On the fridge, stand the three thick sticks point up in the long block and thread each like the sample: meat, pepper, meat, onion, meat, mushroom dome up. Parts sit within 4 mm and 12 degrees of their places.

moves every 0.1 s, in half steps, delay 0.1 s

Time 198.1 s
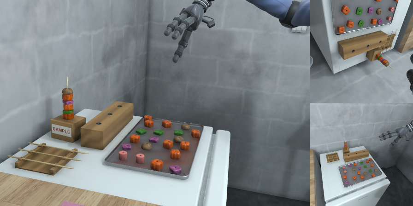C518 R518537531453575454483441421152t500408677i515590678m485590678e654503611

R479504468498496502500e468520494
R479504468e470516495
R479502468500496500500e466514494
R481500468502496500500e466512494
R482500466502496502500e470508495
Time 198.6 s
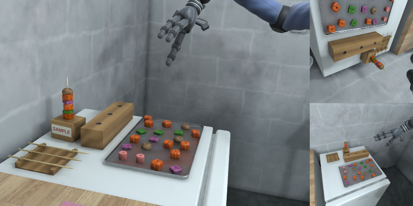C518 R512538523454575452486440421152t500408677i515590678m485590678e644509609

R482498466500496502500e472506495
R482498466500494500500e465510492
R481498468502494500500e467506492
R484498466502496502500e469500492
R485494468504496502500e471502493
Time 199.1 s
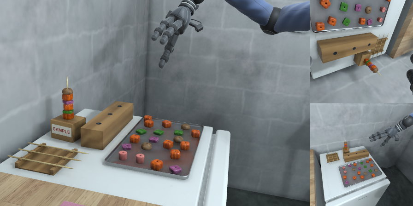C518 R506539514456575450490441420152t500408677i515590678m485590678e633511607

R485494468504496500500e469502492
R485496470502496500500e471498493
R487494470502494502500e475498493
R487492472504496502500e475496493
R489494473504496500500e475496493
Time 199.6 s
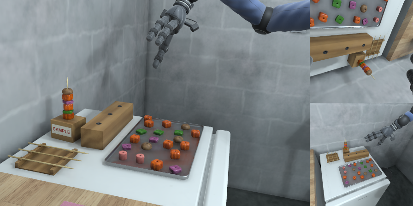C518 R502539507457575450495443418152t500408677i515590678m485590678e623511605

R489494473502496500500e477496493
R491492477502496500500e479494494
R492492479504496502500e483498494
R492494477504496502500e483496494
R494494479e483494494
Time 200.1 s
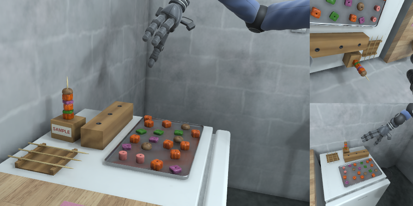C518 R498538501458576451498445416152t500408677i515590678m485590678e615510602

R494492481502498500500e483494494
R494494483504498500500e488496497
R496494483504498502500e490494497
R496494485e492496497
R497494488502498500500e492498497
